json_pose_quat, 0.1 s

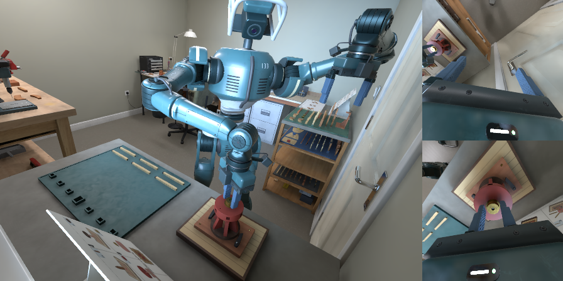R 521 -112 159, 0 0 -100, 93 36 -1, 32. L 398 220 448, 0 0 -100, 0 100 0, 110. Base. Camera 943 -261 575, -88 15 -46, 11 99 10
{"right": {"position": [0.521, -0.112, 0.159], "rotation": [0.001, -0.567, -0.824, 0.002], "gripper": 0.032}, "left": {"position": [0.398, 0.220, 0.448], "rotation": [0.000, 0.000, 1.000, 0.000], "gripper": 0.110}, "base": [0.000, 0.000, 0.000]}

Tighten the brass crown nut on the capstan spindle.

{"right": {"rotation": [0.000, -0.330, -0.944, 0.003]}}
